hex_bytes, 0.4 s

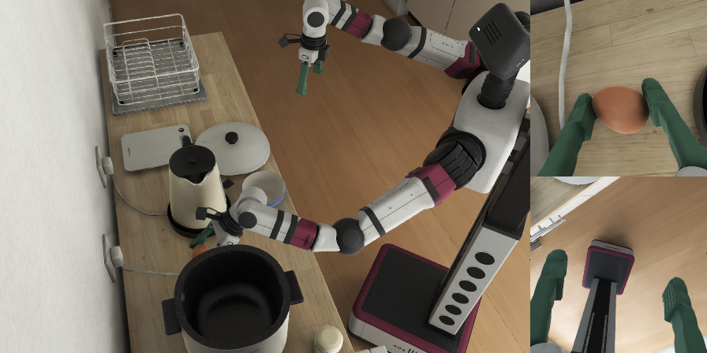R 135 872 1166, 0 100 0, 49 0 87, 100. L -162 1082 707, -66 72 -23, -33 0 94, 49. Camera 1126, 0 74 67, 100 -1 0

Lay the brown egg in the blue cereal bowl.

8008008008008008000005079325386707B29BB8F9
